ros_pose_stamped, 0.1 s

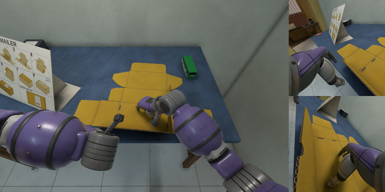R 464 -8 15, 0 0 -100, 71 70 0, 62, tips 15 -5 124, 15 100 125, 6 44 74, -10 41 66. L 339 167 90, 29 -10 -95, -35 -94 -1, 41, tips 15 -8 124, 15 -85 125, 6 -44 74, -10 -40 66. Base. Head 0 52. Camera 134 -1 584, 62 0 -79, 0 -100 0
right_pose: {position: {x: 0.4642, y: -0.0081, z: 0.0150}, orientation: {x: 0.385, y: 0.923, z: -0.002, w: 0.000}}
right_gripper: {position: 0.0622}
right_thumb: {thumb_x: 0.0151, thumb_y: -0.0055, thumb_z: 0.1239}
right_index: {index_x: 0.0152, index_y: 0.0996, index_z: 0.1245}
right_middle: {middle_x: 0.0062, middle_y: 0.0439, middle_z: 0.0741}
right_ring: {ring_x: -0.0097, ring_y: 0.0405, ring_z: 0.0661}
left_pose: {position: {x: 0.3392, y: 0.1669, z: 0.0902}, orientation: {x: 0.972, y: -0.178, z: 0.155, w: 0.023}}
left_gripper: {position: 0.0411}
left_thumb: {thumb_x: 0.0149, thumb_y: -0.0083, thumb_z: 0.1245}
left_index: {index_x: 0.0153, index_y: -0.0852, index_z: 0.1252}
left_middle: {middle_x: 0.0059, middle_y: -0.0436, middle_z: 0.0742}
left_ring: {ring_x: -0.0101, ring_y: -0.0404, ring_z: 0.0661}
base: {forward: 0.0000, left: 0.0000, turn_left: 0.000}
head: {pan: -0.002, tilt: 0.907}

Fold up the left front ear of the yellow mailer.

right_pose: {position: {x: 0.4622, y: -0.0094, z: 0.0036}, orientation: {x: 0.386, y: 0.922, z: -0.024, w: -0.010}}
right_gripper: {position: 0.0639}
right_thumb: {thumb_x: 0.0151, thumb_y: -0.0065, thumb_z: 0.1249}
right_index: {index_x: 0.0162, index_y: 0.1015, index_z: 0.1245}
right_middle: {middle_x: 0.0062, middle_y: 0.0439, middle_z: 0.0742}
right_ring: {ring_x: -0.0097, ring_y: 0.0403, ring_z: 0.0658}
left_pose: {position: {x: 0.3451, y: 0.1659, z: 0.0542}, orientation: {x: 0.972, y: -0.176, z: 0.154, w: 0.023}}
left_index: {index_x: 0.0153, index_y: -0.0854, index_z: 0.1252}
left_middle: {middle_x: 0.0060, middle_y: -0.0436, middle_z: 0.0745}
left_ring: {ring_x: -0.0101, ring_y: -0.0404, ring_z: 0.0663}
